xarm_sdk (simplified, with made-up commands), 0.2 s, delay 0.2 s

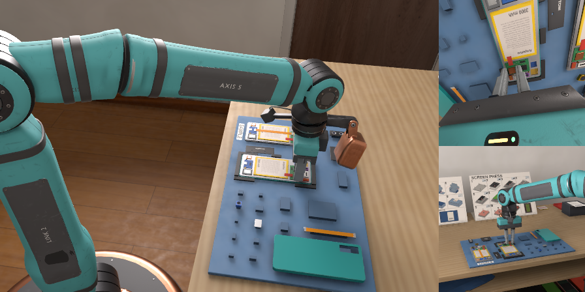R 511 222 30, 0 0 -100, 3 100 0, 18. Camera 400 -477 666, -8 77 -64, 99 11 2
arm.set_servo_cartesian([511.4, 221.6, 30.4, 179.9, -0.1, 178.3])
arm.set_gripper_position(137)

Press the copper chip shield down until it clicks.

arm.set_servo_cartesian([511.3, 221.9, 32.1, 179.9, -0.1, 178.3])
